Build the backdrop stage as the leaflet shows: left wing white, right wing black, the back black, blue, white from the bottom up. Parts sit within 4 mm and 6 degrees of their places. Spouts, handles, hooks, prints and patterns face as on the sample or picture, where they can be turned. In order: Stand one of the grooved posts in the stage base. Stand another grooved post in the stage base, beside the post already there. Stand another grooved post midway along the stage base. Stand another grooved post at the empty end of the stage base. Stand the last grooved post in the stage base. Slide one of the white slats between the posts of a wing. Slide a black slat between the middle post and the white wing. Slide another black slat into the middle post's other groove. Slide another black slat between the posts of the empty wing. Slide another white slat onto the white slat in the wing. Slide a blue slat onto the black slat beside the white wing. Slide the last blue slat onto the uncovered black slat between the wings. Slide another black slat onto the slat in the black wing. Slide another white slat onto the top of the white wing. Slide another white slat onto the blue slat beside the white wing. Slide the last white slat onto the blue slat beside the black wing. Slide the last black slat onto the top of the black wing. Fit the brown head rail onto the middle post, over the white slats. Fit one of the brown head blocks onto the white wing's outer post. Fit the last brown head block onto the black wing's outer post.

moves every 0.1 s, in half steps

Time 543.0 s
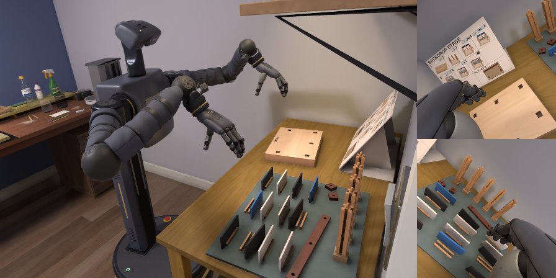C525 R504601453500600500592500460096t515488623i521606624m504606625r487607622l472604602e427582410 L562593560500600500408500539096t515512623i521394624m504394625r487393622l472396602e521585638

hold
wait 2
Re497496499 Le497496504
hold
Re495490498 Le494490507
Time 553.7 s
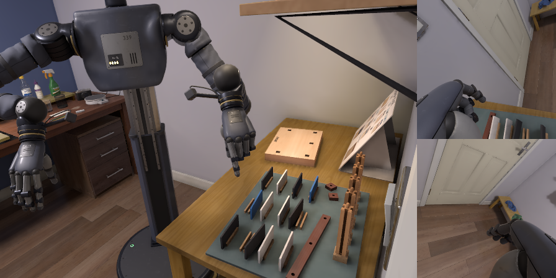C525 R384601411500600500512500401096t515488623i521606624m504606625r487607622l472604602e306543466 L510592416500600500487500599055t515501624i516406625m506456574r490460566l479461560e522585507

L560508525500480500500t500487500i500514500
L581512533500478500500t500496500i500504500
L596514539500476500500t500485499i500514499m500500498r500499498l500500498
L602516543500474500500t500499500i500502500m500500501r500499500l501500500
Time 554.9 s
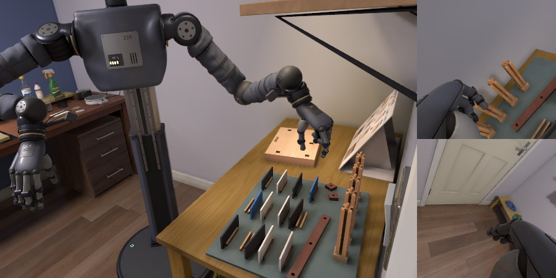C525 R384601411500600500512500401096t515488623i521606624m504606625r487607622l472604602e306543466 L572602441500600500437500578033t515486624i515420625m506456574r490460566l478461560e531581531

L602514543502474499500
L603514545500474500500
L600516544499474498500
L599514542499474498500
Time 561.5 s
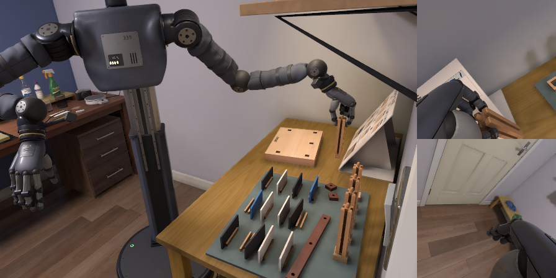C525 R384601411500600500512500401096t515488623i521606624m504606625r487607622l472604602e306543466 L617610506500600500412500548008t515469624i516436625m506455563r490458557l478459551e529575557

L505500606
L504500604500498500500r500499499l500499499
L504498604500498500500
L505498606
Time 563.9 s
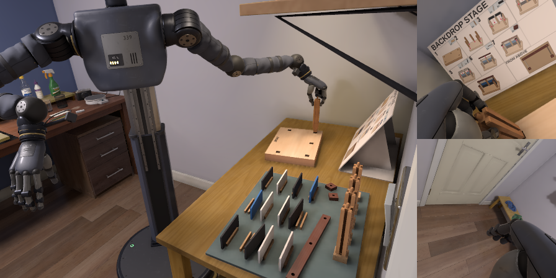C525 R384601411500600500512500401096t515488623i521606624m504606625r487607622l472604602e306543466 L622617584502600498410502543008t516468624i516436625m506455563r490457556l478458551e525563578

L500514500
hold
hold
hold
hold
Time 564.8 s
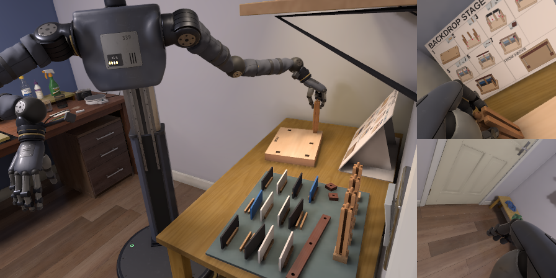C525 R384601411500600500512500401096t515488623i521606624m504606625r487607622l472604602e306543466 L622621584503600498410503543007t516468623i517437624m506455563r490457556l478458551e526564576

L499544503
L497546504499500503500t500483495
L497540504
L495528504
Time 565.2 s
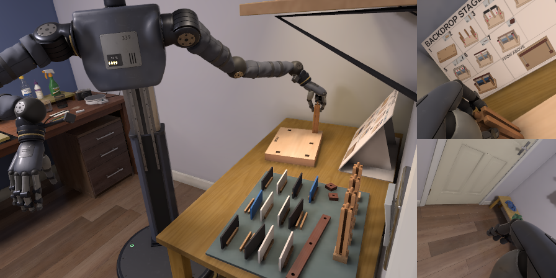C525 R384601411500600500512500401096t515488623i521606624m504606625r487607622l472604602e306543466 L622624583503600498410504543008t516469624i516437624m507455562r490457556l478458551e527564574

L495514504
L495506504
L497504504
hold
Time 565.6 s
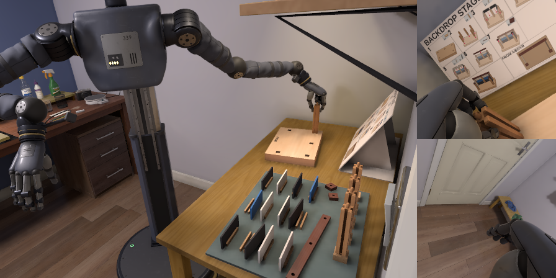C525 R384601411500600500512500401096t515488623i521606624m504606625r487607622l472604602e306543466 L622624584502600498410503543008t516469624i516437624m507455562r490457556l478458551e526564575

hold
Lt501487496i501512497
L498502501t500496499i500504499
L498500501t500501500i500499500
L499496503t500502500i500498500
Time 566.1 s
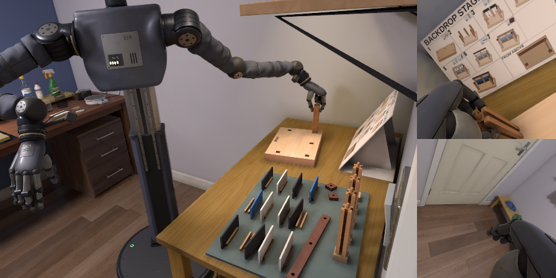C525 R384601411500600500512500401096t515488623i521606624m504606625r487607622l472604602e306543466 L622624584502600498410503543010t516470624i516435625m507455563r490457556l478458551e526564575

L501480502t500503500i500498500
L500458500t500504500i500497500
L499432498t500515500i500487500m500501505r500500503l500502503
L498416492t500515500m500502507r500501503l500501503
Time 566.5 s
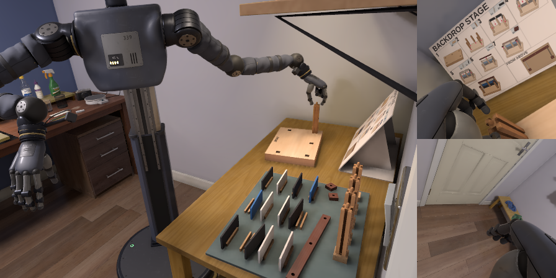C525 R384601411500600500512500401096t515488623i521606624m504606625r487607622l472604602e306543466 L622613584502600498410503543024t516480624i516426625m507456565r490458557l478459552e524563578

L496424469t499511500i499491500m500501508r500502507l501502506
L493442442m500500506r500501504l501501503
L491466416m500500504l501502504
L489486397i500499500m500500503r500500502
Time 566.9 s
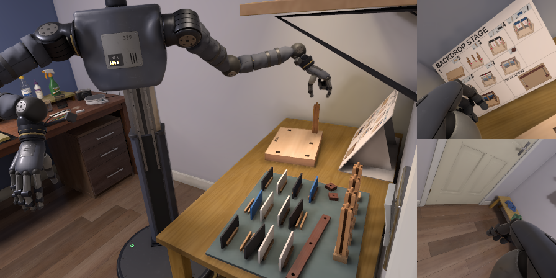C525 R384601411500600500512500401096t515488623i521606624m504606625r487607622l472604602e306543466 L620603570502600498410503543033t515487624i515421625m507457573r490459562l479461557e520563581

L489498391l500501502e492532477
L489504391501498502500r500500502l500500502
L489506391r500500502
L488506389
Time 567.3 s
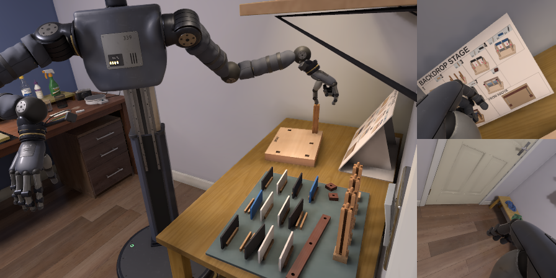C525 R384601411500600500512500401096t515488623i521606624m504606625r487607622l472604602e306543466 L617603546501600499409502542034t515487624i515420625m507457574r490459565l479461559e520569576

L487506391
L489504391r500501501
L489506391
L489506391
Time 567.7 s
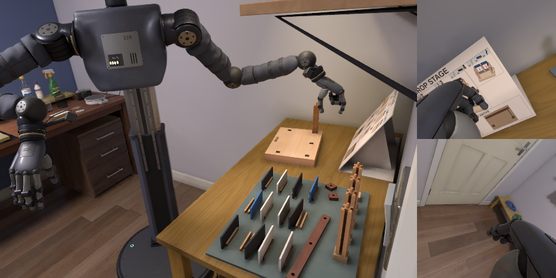C525 R384601411500600500512500401096t515488623i521606624m504606625r487607622l472604602e306543466 L615605522501600499409502542034t515487624i515420625m507457574r490460566l479461559e522573568

L487506391
L487504391500498500500
L487506391
L489506391
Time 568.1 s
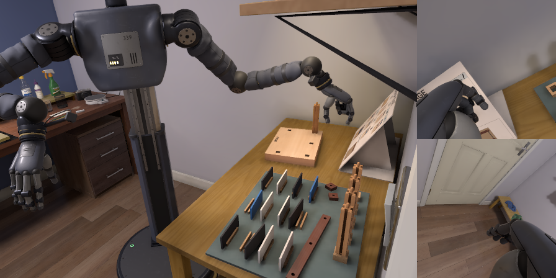C525 R384601411500600500512500401096t515488623i521606624m504606625r487607622l472604602e306543466 L612606498501600499409502541034t515487624i515420625m507457574r490460566l479461559e527576558

L489506391501500502500
L489506391
L487506391
L487506391
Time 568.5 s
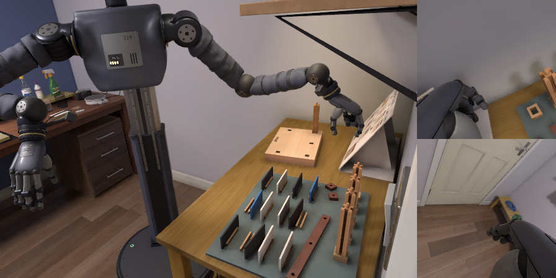C525 R384601411500600500512500401096t515488623i521606624m504606625r487607622l472604602e306543466 L609607474500600500409500541034t515487624i515420625m507457574r490460566l479461559e533577544

L487506391
L487506391
L487508396500498500500
L488510404
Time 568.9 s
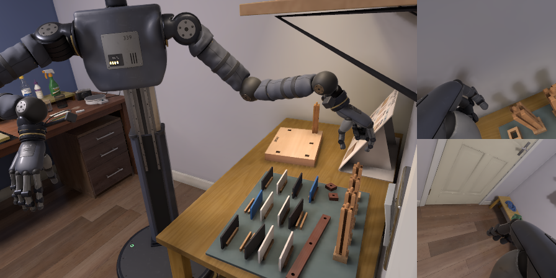C525 R384601411500600500512500401096t515488623i521606624m504606625r487607622l472604602e306543466 L606609451500600500409500541034t515487624i515420625m507457574r490460566l479461559e536576527

L491516429
L494520459
L497514484
hold
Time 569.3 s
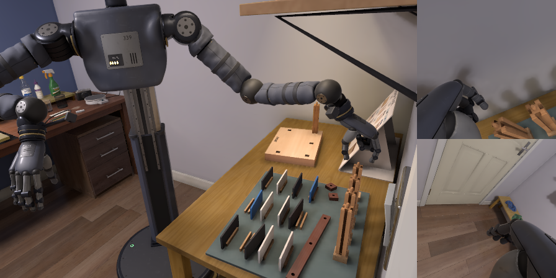C525 R384601411500600500512500401096t515488623i521606624m504606625r487607622l472604602e306543466 L605612443500600500409500541034t515487624i515420625m507457574r490460566l479461559e536576518

hold
hold
L500510500500506500500t500495500i500504500
L500518500500512500500i500505500
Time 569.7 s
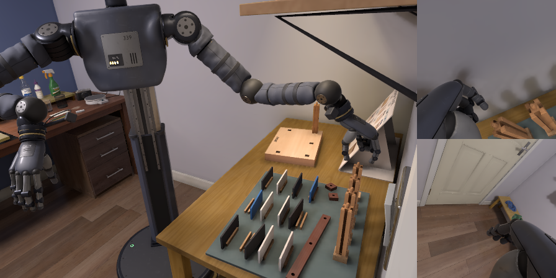C525 R384601411500600500512500401096t515488623i521606624m504606625r487607622l472604602e306543466 L605614443500600500410500543031t515485624i515422625m507457574r490460566l479461559e536576518

L498524501500516500500t500495500
L498528501500516500500t500496500i500504500
L498536501500510500500t500496500i500504500
L499542498
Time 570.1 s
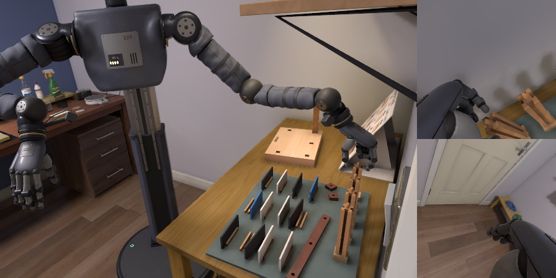C525 R384601411500600500512500401096t515488623i521606624m504606625r487607622l472604602e306543466 L605620443500600500414500551023t515480624i515427625m507457574r490460566l479461559e536577519

L499538498t500496500i500504500
L500528500t500496500
L498514501i500503500
Lt500496500i500503500
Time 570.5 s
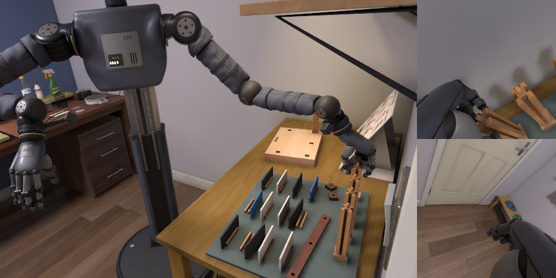C525 R384601411500600500512500401096t515488623i521606624m504606625r487607622l472604602e306543466 L605625443501600500414501551017t515476624i515431625m507457574r490460566l479461559e534578519

Lt500496500i500503500
Lt500496500i500503500
Lt500496500i500503500
Lt500496500i500503500
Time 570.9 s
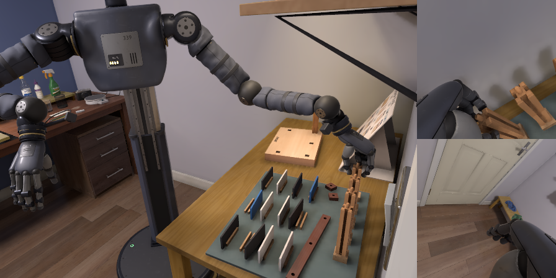C525 R384601411500600500512500401096t515488623i521606624m504606625r487607622l472604602e306543466 L605625443501600500414501551012t515472624i516434625m507457574r490460566l479461559e534578519

Lt500501500i500503500
Li500504500
Lt500493498i500505499r500500499
L500500500t501485496i502512496m500500497r500500497l501499498
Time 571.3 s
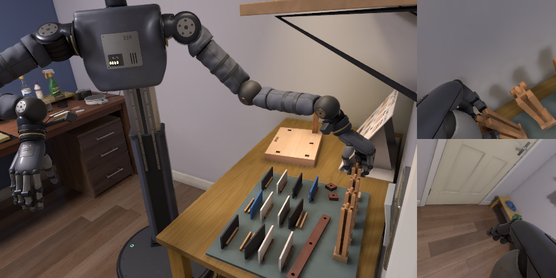C525 R384601411500600500512500401096t515488623i521606624m504606625r487607622l472604602e306543466 L605625443501600500414501551010t515471624i515436625m507457573r490460566l479461559e534578519

L500484500t502479494i503518494
L501462502m500500497r500500497l501500497
L501442511t501481494i502517494m500500497r500500497l500500497
L497436528m500500497
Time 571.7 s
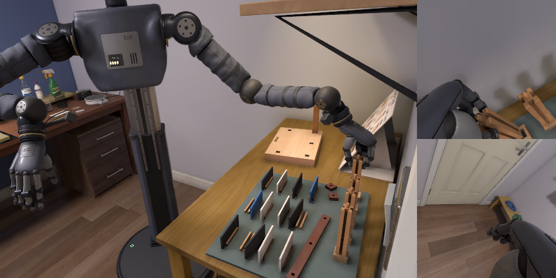C525 R384601411500600500512500401096t515488623i521606624m504606625r487607622l472604602e306543466 L605617444500600500414500551008t515469624i516437625m507456569r491460561l479461556e536577521

L495448560m500500497r500500497l500500498
L495466588m500500497r500500497l500499498
L494484605501498502500
L492494610t502482494m500500497r499499498l500499498
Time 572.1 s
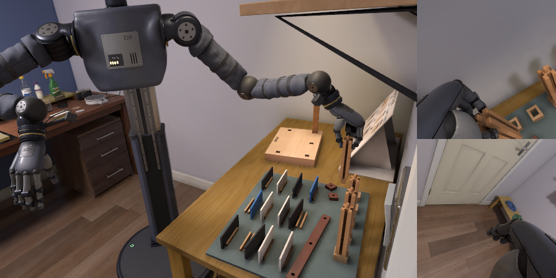C525 R384601411500600500512500401096t515488623i521606624m504606625r487607622l472604602e306543466 L603610463500600500414500550008t515469624i515437625m507456566r491460558l479460553e535577536

L491498608
L491500608500498500500
L491500608m500499498r500499499l500499498
L491498608500498500500e461494578
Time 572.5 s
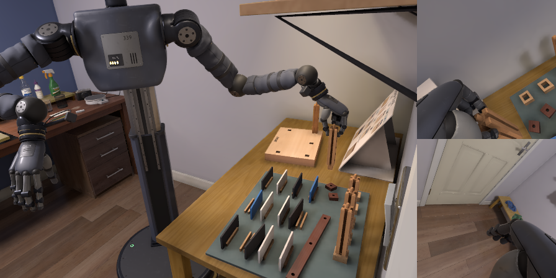C525 R384601411500600500512500401096t515488623i521606624m504606625r487607622l472604602e306543466 L601610487500600499413501549008t515469624i515437625m507456563r490459557l478459551e526579553

L491498608
L492500610501498502500r500499499
L491500608
L493500607502498499500
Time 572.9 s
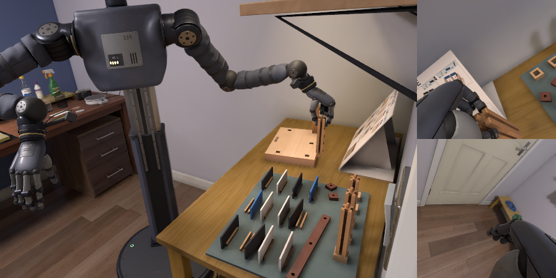C525 R384601411500600500512500401096t515488623i521606624m504606625r487607622l472604602e306543466 L600610511500600499412500548008t515469624i515437625m507455563r490458556l478458551e517577569

L491500608502498499500
L491498608500498500500
L491498608500498500500
L492500610
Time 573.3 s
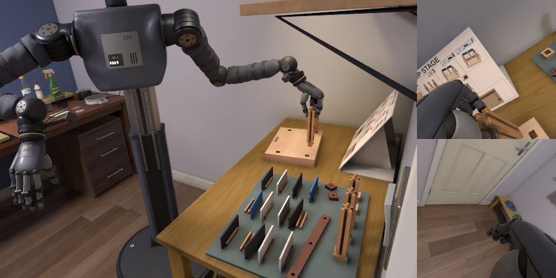C525 R384601411500600500512500401096t515488623i521606624m504606625r487607622l472604602e306543466 L598609534501600500412501547008t515469624i515437625m507455563r490458556l478458551e507573580

L492500610500498500500
L491500608
L491500608501498502500
L493500607
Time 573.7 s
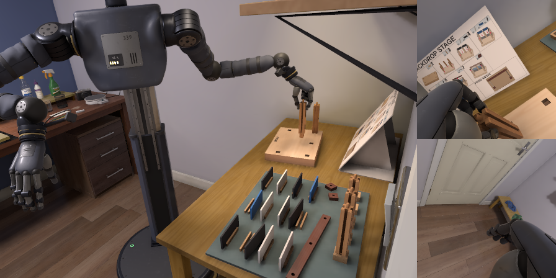C525 R384601411500600500512500401096t515488623i521606624m504606625r487607622l472604602e306543466 L596609558500600500411500546008t515469624i515437625m507455563r490458556l478458551e499568588

L493500607500498500500e476494511
L491500608e480506500
L491500608500498500500e487498506
L490502606502496499500
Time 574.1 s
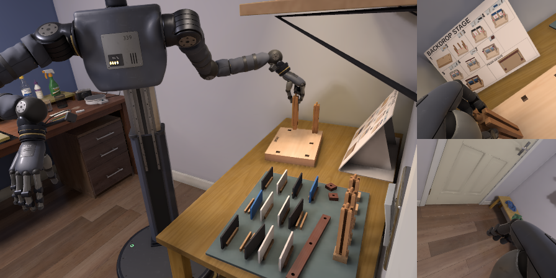C525 R384601411500600500512500401096t515488623i521606624m504606625r487607622l472604602e306543466 L594609582501600499410501545008t515469624i515437625m507455563r490458556l478458551e495567590

L491508599
L493514585
L496522553
L499526522
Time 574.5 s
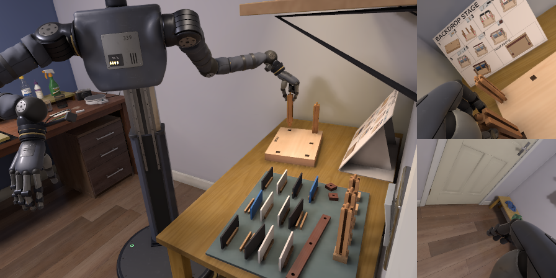C525 R384601411500600500512500401096t515488623i521606624m504606625r487607622l472604602e306543466 L593613597501600500410501544008t515469624i515437625m507455563r490458556l478458551e496564592

L500518504
L500506500
hold
hold
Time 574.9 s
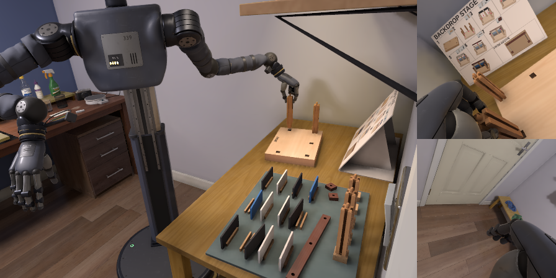C525 R384601411500600500512500401096t515488623i521606624m504606625r487607622l472604602e306543466 L593615597501600500410501544008t515469624i515437625m507455563r490458556l478458551e496565592

L503504501496500502500
L504508500495500503500
L504510500
L501512502
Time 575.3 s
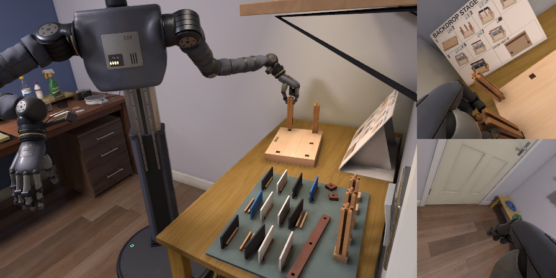C525 R384601411500600500512500401096t515488623i521606624m504606625r487607622l472604602e306543466 L594617597500600498410501544008t515469624i515437625m507455563r490458556l478458551e498565591

L498514501
L498514501
hold
hold
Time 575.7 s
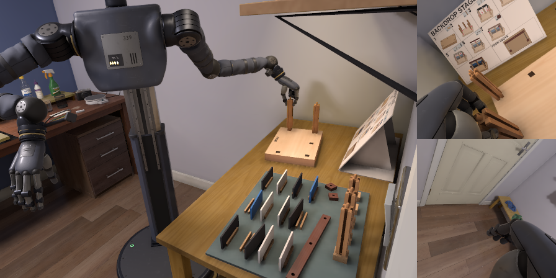C525 R384601411500600500512500401096t515488623i521606624m504606625r487607622l472604602e306543466 L594619598500600498410501544008t515469624i515437625m507455563r490458556l478458551e498566590

hold
hold
L500512500
L500526500
L497534499
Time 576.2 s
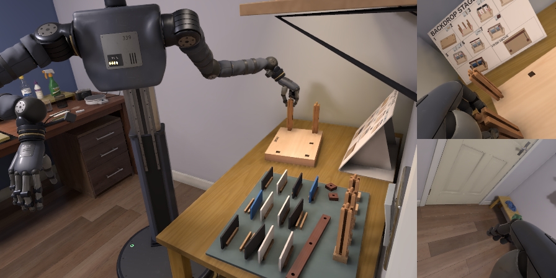C525 R384601411500600500512500401096t515488623i521606624m504606625r487607622l472604602e306543466 L594620597500600497410501544008t516469624i515437625m507455562r490458556l478458551e499566590

L498542501
L499546503
L499548503
L499542503
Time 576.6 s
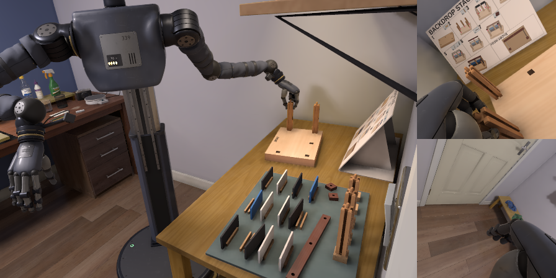C525 R383602411500600500512500401096t515488623i521606624m504606625r487607622l472604602e306543466 L594624597501600498410502544008t516470624i515438624m507455562r490458556l478458551e499568588

L496532502
L496520502
L496512502
L496510502
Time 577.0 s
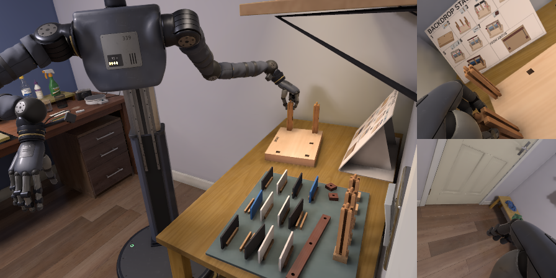C525 R384601411500600500512500401096t515488623i521606624m504606625r487607622l472604602e306543466 L594624597501600498410502544008t516470624i515438624m507455562r490458556l478458551e499568588

hold
hold
hold
L499508503498502501500
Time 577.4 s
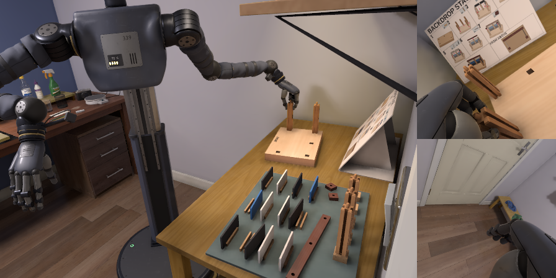C525 R384601411500600500512500401096t515488623i521606624m504606625r487607622l472604602e306543466 L594624597501600497410502544008t516470624i515438624m507455562r490458556l478458551e499568589

L499510503497504499500
L499516503
L498524501
L498532501
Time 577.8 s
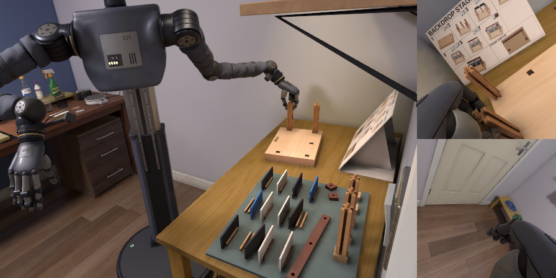C525 R383601411500600500512500401096t515488623i521606624m504606625r487607622l472604602e306543466 L594624597502600496411504545008t516470624i515438624m507455562r490458556l478458551e499568588

L498538501
L498538501
L499532503
L497520504
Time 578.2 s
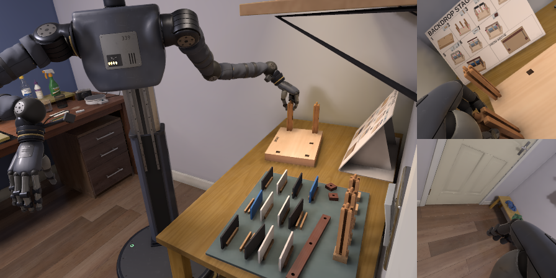C525 R383602411500600500512500401096t515488623i521606624m504606625r487607622l472604602e306543466 L594625597503600497411504545008t517470624i516438624m507455561r490458556l478458551e500568588

L496508502
L498506501
L498506501
hold
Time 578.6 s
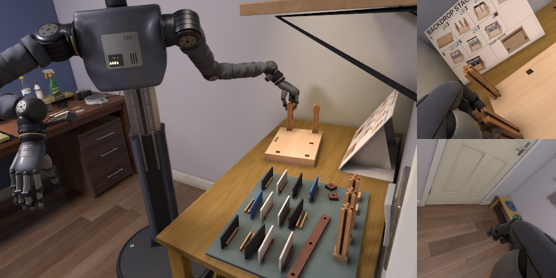C525 R384601411500600500512500401096t515488623i521606624m504606625r487607622l472604602e306543466 L594625597501600496411503545008t516470624i515438624m507455562r490458556l478458551e499568588

hold
L498504501t500485496i502512496r500499500
Lt500495499i501504499
L500502500t500501500i500499500r500501500
L498498501t500502500i500498500r500501500
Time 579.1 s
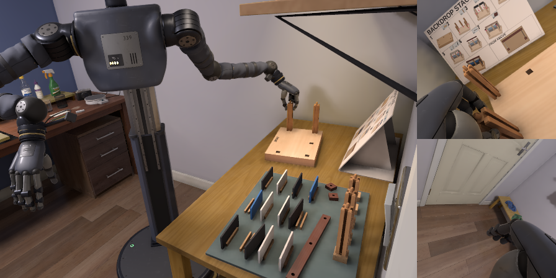C525 R384601411500600500512500401096t515488623i521606624m504606625r487607622l472604602e306543466 L594625597501600496411503545011t516471624i515436625m507455562r490458556l478458551e499568588

L500482500t500503500i500497500
L500460500t500504500i500497500
L500434500t500514500i500488501m500501505r500500503l500501503
L498420496t499514500i500487501m500502507r500501503
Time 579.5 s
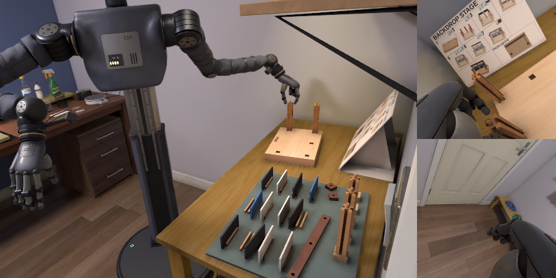C525 R384601411500600500512500401096t515488623i521606624m504606625r487607622l472604602e306543466 L594614597501600497411502545023t516480624i515428625m507456565r490459558l478459552e498565591

L499424474t499510500m500502508r500501507l501502506e493496503
L500440447i500495500m499500506l500501503e496514491
L502464420m499499505e494518487
L503482403501502502500r500500502l500500502e497518488
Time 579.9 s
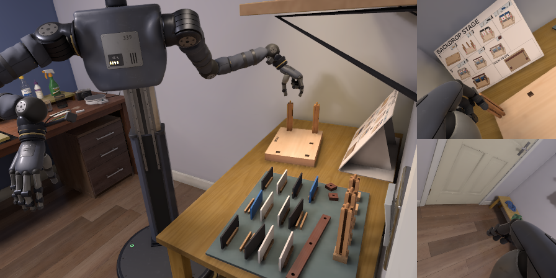C525 R384601411500600500512500401096t515488623i521606624m504606625r487607622l472604602e306543466 L594603584501600497411502545034t515487624i515420626m506457573r490460564l478460556e496566591

L504494395r500500502
L501500394500502500500r500500502
L501504394l500500502
L501504394500502500500
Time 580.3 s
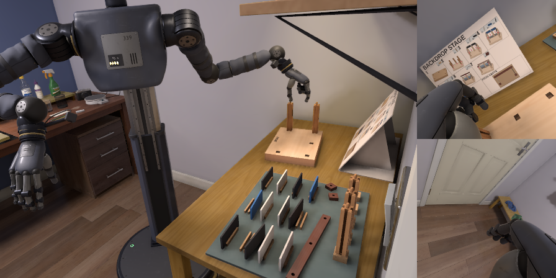C525 R384601411500600500512500401096t515488623i521606624m504606625r487607622l472604602e306543466 L594603561501600497411502546034t515487624i515420626m506456574r490460566l478461559e496570587

L503504393
L503504393l501500501
L501504394500502500500
L501504394e530524460
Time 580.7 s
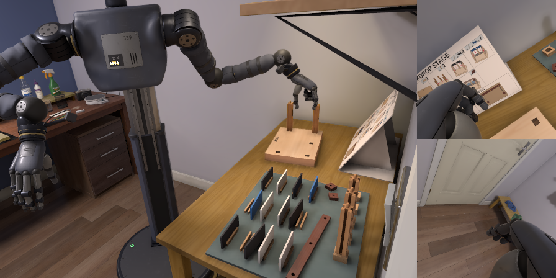C525 R384601411500600500512500401096t515488623i521606624m504606625r487607622l472604602e306543466 L594604538501600498412501547034t515487624i515420626m506456574r490460566l479461560e501575581

L501504394
L503504393500502500500
L501504394
L502504395
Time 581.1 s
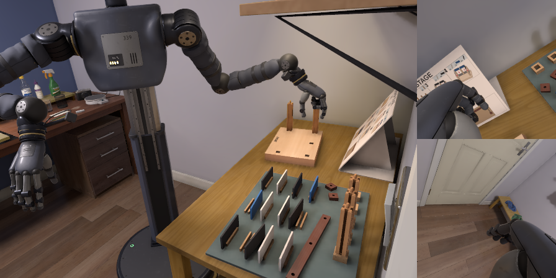C525 R384601411500600500512500401096t515488623i521606624m504606625r487607622l472604602e306543466 L595605515500600498412501548034t515487624i515420626m506456574r490460566l479461560e509579571

L502504395
L501504394501502502500
L501504394
L501504394
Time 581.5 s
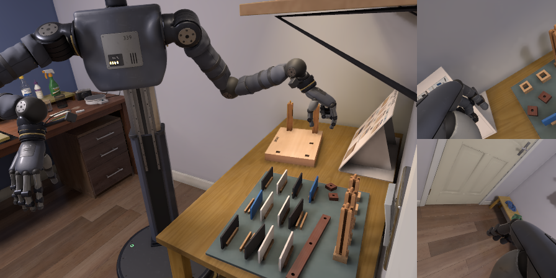C525 R384601411500600500512500401096t515488623i521606624m504606625r487607622l472604602e306543466 L595606491500600499413500549034t515487624i515420626m506456574r490460566l479461560e518582559

L501504394500502500500
L502504395
L502504395
L501504394
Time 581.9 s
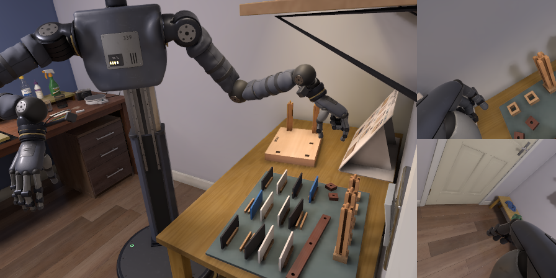C525 R384601411500600500512500401096t515488623i521606624m504606625r487607622l472604602e306543466 L595607468499600499413500550034t515487624i515420626m506456574r490460566l479461560e526582543

L499504394502502499500
L499504394
L501504394
L502506395
